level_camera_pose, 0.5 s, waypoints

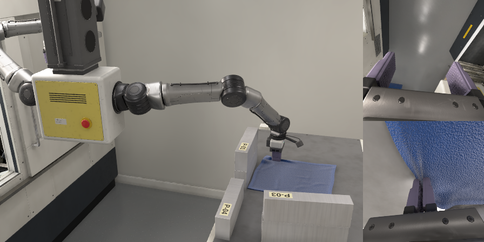R 415 811 1554, 0 100 0, -38 0 -93, 4. L -639 394 1879, 0 100 0, 97 0 -24, 94. Camera 2082, -1 37 93, 100 3 0
R604703639500600500462500407004 L340599720500600500597500476094

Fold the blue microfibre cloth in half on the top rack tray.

R602694635499600500462500407000
